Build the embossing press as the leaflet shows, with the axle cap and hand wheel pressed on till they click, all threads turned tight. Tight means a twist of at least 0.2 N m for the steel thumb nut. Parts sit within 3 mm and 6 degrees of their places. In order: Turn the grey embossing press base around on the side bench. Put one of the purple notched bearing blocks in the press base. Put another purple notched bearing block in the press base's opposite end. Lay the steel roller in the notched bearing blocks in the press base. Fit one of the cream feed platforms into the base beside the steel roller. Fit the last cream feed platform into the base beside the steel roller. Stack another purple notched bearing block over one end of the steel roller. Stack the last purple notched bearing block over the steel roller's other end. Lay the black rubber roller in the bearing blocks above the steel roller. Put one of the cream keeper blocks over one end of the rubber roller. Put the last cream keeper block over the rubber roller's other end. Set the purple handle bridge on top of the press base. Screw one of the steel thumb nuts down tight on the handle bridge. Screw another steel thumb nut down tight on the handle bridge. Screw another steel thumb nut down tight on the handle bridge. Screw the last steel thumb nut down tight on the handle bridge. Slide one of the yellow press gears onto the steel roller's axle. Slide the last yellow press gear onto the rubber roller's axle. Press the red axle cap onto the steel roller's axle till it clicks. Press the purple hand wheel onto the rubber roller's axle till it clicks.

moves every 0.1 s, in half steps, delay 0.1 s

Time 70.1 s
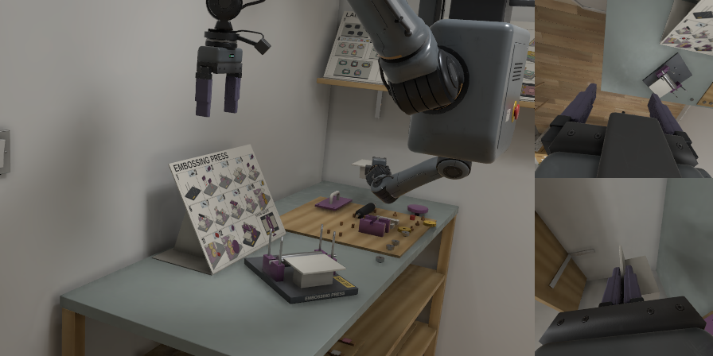C514 R612618816517500599500600500009e642585695 L474548565500600500548500588094e515463502

R450508425500464500500
R441504417502458501500
R437504410502456501500
R438506409502456501500
R436506408500454500500
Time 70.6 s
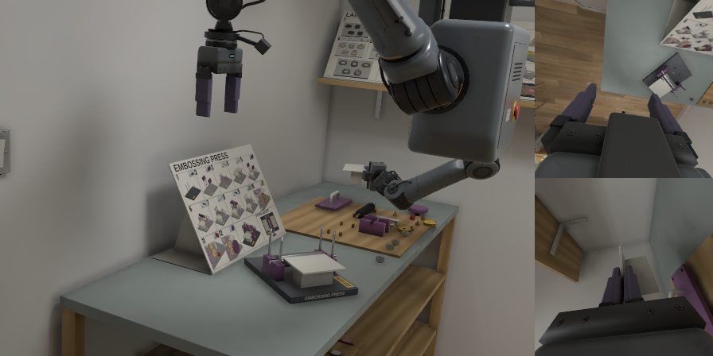C514 R597619796484501599500600499009e661582690 L475548565500600500548500588094e515463502

R436506408500454500500
R439506407502456501500e532470508
R438506404502456501500
R438506404500454500500
R438506404500454500500
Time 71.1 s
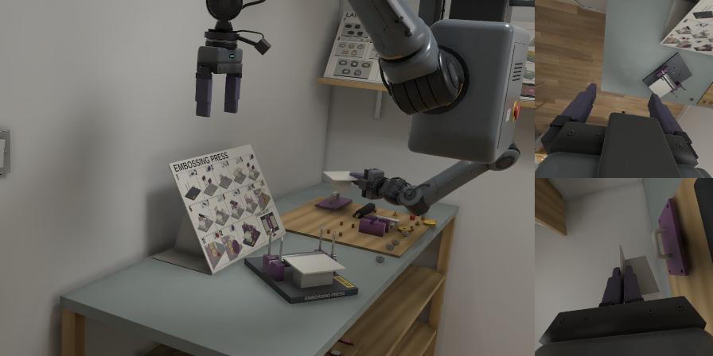C514 R580621771445500584500600500009e672575691 L475548565500600500548500588094e515463502

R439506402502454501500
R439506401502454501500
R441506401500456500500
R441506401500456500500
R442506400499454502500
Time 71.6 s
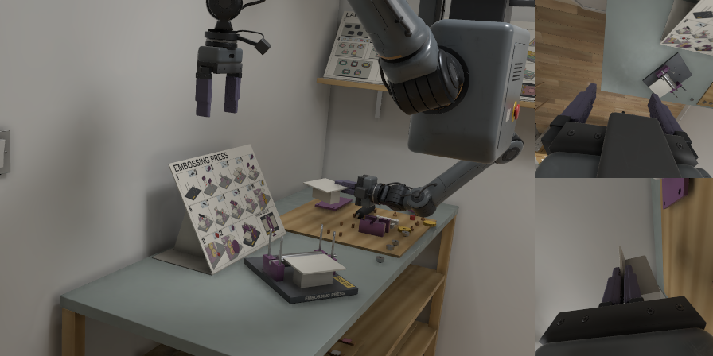C514 R563623744416501554501600500009e674570694 L475548565500600500548500588094e515463502

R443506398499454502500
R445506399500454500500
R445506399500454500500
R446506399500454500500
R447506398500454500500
